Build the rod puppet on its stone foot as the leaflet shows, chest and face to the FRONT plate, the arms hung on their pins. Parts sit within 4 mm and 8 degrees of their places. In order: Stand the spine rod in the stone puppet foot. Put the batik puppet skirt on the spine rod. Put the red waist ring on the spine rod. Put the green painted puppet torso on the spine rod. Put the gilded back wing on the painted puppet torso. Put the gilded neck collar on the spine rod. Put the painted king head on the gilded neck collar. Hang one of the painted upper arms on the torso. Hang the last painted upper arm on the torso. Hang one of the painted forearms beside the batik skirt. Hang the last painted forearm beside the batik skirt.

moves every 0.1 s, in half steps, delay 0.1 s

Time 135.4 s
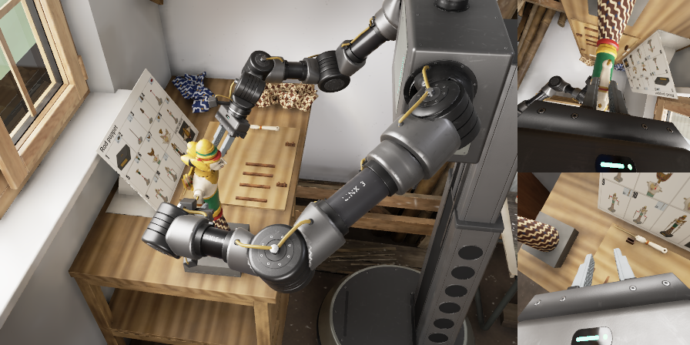C544 R456760542450582471450500587037e545724588 L453736464514552584401500516019e502684384

L500500500500500500518
hold
hold
hold
hold
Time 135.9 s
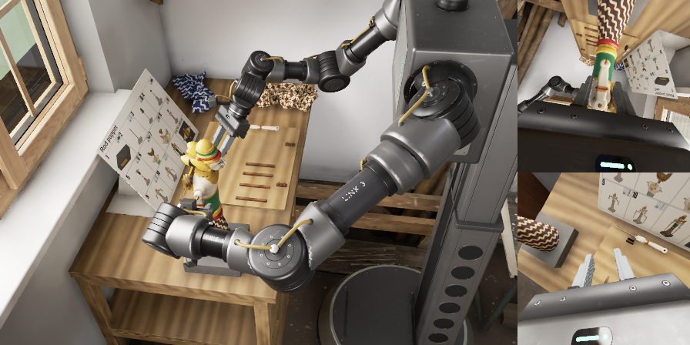C544 R456760542450582471450500587037e545724588 L453736464514552584401500516037e502684385

hold
L498494493
L496484477
L495476462
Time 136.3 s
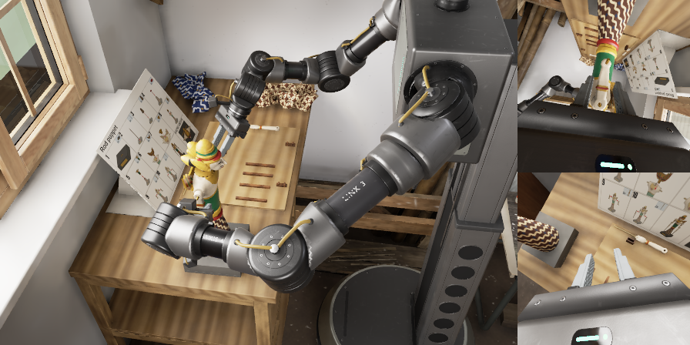C544 R456760542450582471450500587037e545724588 L453735463514552584401500516037e502684384

L495474456
L495480466
L496488482
hold
